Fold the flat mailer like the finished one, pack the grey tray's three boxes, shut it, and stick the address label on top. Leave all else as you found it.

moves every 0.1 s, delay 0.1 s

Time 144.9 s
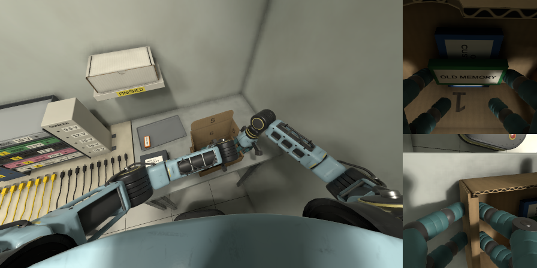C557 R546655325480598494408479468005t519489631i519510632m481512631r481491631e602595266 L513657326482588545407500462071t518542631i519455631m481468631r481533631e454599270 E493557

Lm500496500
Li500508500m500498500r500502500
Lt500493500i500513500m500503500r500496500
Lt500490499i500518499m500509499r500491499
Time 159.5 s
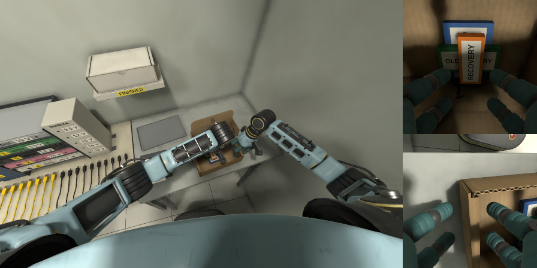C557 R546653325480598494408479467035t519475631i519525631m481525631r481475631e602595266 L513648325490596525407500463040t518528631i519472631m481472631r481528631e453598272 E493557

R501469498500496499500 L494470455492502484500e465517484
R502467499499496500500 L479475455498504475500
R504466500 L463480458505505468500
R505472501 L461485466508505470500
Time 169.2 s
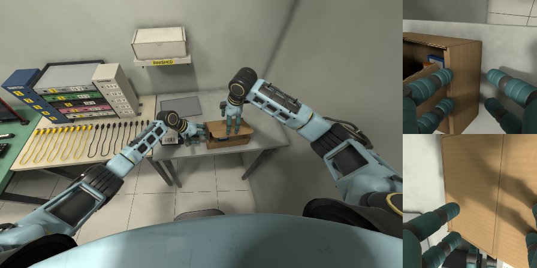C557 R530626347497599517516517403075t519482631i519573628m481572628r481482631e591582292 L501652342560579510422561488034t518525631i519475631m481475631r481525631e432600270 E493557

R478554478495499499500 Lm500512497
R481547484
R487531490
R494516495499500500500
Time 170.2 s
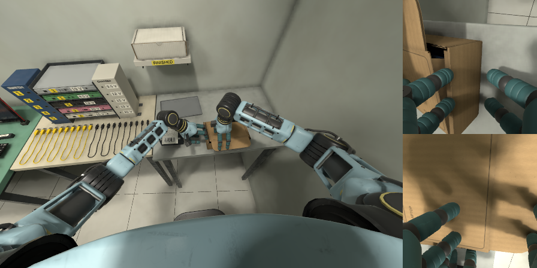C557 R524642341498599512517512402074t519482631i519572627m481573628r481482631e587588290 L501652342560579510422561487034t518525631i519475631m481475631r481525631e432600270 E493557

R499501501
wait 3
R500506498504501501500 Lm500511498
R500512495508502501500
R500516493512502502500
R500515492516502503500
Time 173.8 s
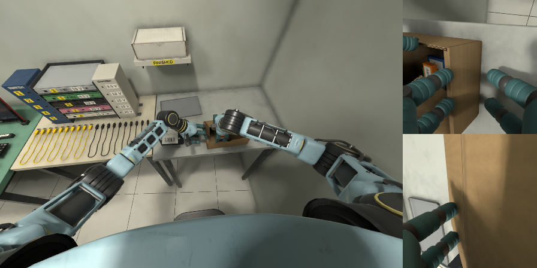C557 R522637349492586551513551415075t518480631i519571628m481571629r481480631e593589286 L501652343560579511422561487034t518525631i519475631m481475631r481525631e432600271 E493557

R498512511484500498500t500506499r500506498 Lm500509498
R499512508484500498500m500499501r500506499
R499514508484500497500
R500515507485501497500
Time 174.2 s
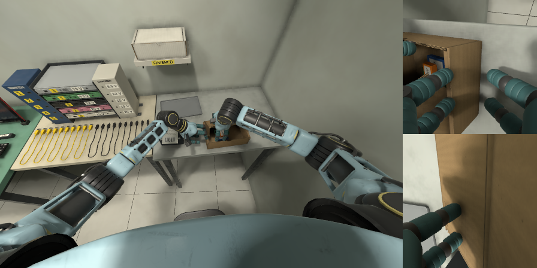C557 R522639351494593537514538408070t518485630i519571628m481570629r481485630e588588290 L501652343560579511422561487034t518525631i519475631m481475631r481525631e432600271 E493557

R500516505485501497500t501495501r500495502
R500517503485501497500t501491502r500490503
R501517500485500497500t501488503r500488503
R501516496485500497500t501491503r500490503 Lm500508498
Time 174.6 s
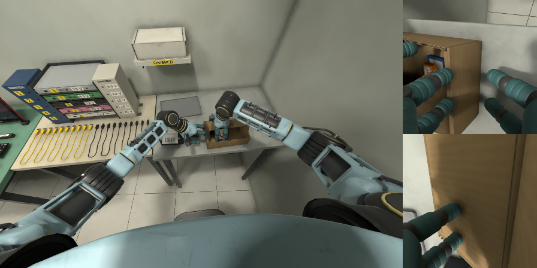C557 R522642352496597524514525404076t519479631i519571628m481570630r481480631e584587293 L501652343560579511422561487034t518525631i519475631m481475631r481525631e432600271 E493557

R502513491485500497500t500497502r500495502
R503513486484501497500t500505501r500502502
R504511483486501498500
R504509480488501498500 L499510499499500503500
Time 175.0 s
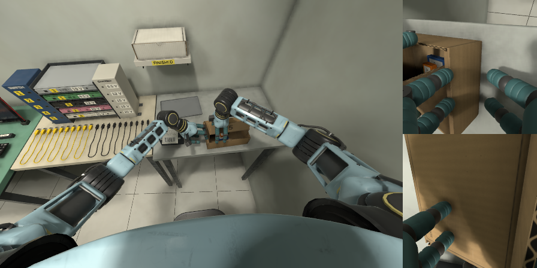C557 R522644349498599512515512402082t519473634i519571628m481570630r481474633e582587294 L501652343560579511422561487034t518525631i519475631m481475631r481525631e432600271 E493557

R504508478491500498500t499515494
R504508478492500498500t498518492
R504509478493500499500t498517492r500502501
R504510479493500499500t500502499r500505500
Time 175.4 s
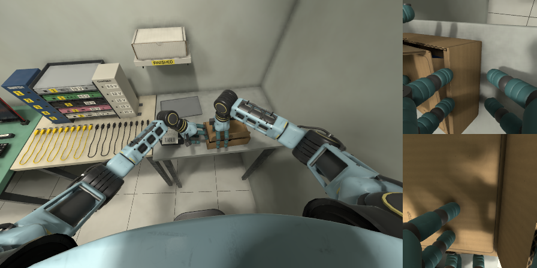C557 R523645342499600503515503401066t518489628i519571628m481570630r481475634e583588292 L501652342560579510422561487035t518525631i519475631m481475631r481525631e432600270 E493557

R504510483493500499500t501493504m500499501r500505501
R503511487493500498500t501490504m500498501
hold
Rt500496501
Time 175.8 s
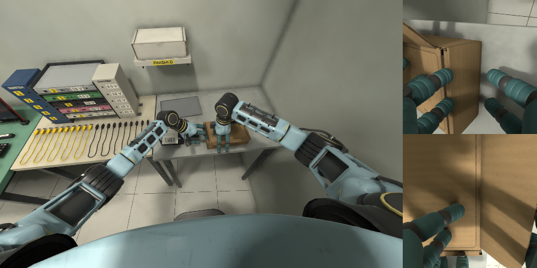C557 R524646338499600499515499401071t518484630i519571628m481569630r481468635e584589292 L501652343560579510422561487034t518525631i519475631m481475631r481525631e432600271 E493557

R502512495496500498500
Rt500499501
Li500516496
hold
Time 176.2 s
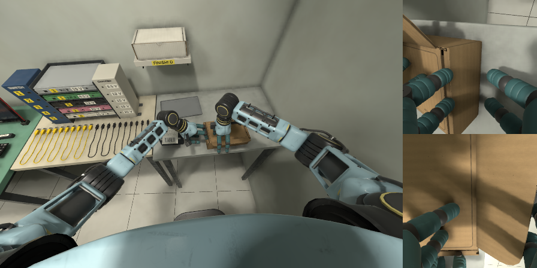C557 R524646337499600499514499401073t518482631i519571628m481568631r481466635e584589291 L501652343560579511422561487034t518525631i519475631m481475631r481525631e432600271 E493557

hold
R502509498493499497500 Lm500508499
R501506500491499497500
R501503502489499496500
R501501502489499496500
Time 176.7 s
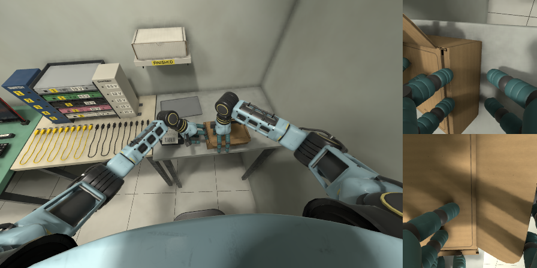C557 R524646338499600494515495401073t518482631i519571628m481568630r481467635e583588293 L502652343560579511422561487034t518525631i519475631m481475631r481525631e432600271 E493557

R501502501491499497500m500499500
Rm500498501
hold
hold
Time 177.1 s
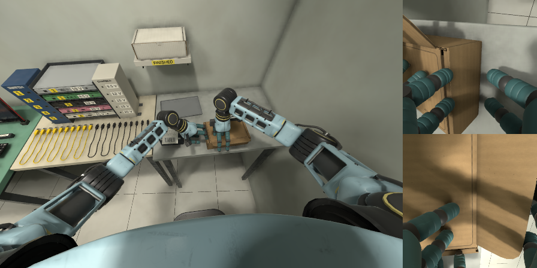C557 R524645338501599488516488402073t518482631i519571628m481568631r481474635e580588294 L502652342560579511422561487034t518525631i519475631m481475631r481525631e432600270 E493557

Rm500498501
Rr500505500 Li500517496
Ri500506498m500506497r500502498
Rm500515492r500501498
Ri500506497m500516491
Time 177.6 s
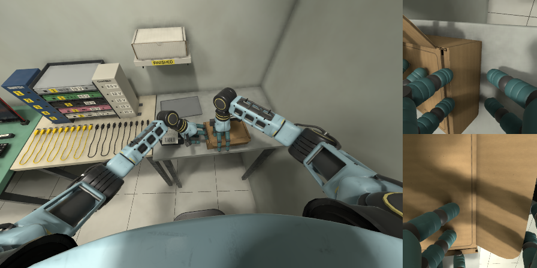C557 R524645338501599487516487402077t518482631i519575627m481572629r481477634e580588294 L502652342560579511422561487034t518525631i519475631m481475631r481525631e432600270 E493557

Rm500510494
Rm500501499r500501499
Rm500497502r500501499
hold
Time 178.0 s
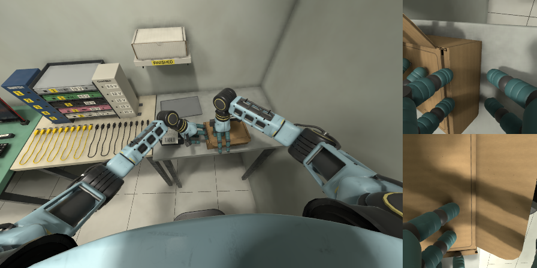C557 R524646337502599487516487402080t518482631i519578625m481581624r481476633e580588294 L502652342560579511422561487034t518525631i519475631m481475631r481525631e432600270 E493557

Rr500501499
Rr500501499
Rr500501498
hold
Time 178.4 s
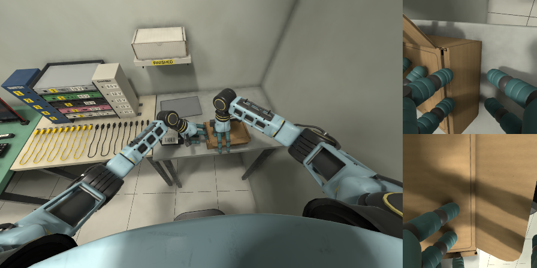C557 R524646337502599487516487402080t518482631i519578625m481578626r481477632e580588294 L501652342560579511422561487034t518525631i519475631m481475631r481525631e432600270 E493557

hold
R500500501498500500500r500500499
R500499503492500499500r500500499
R499499506485500497500
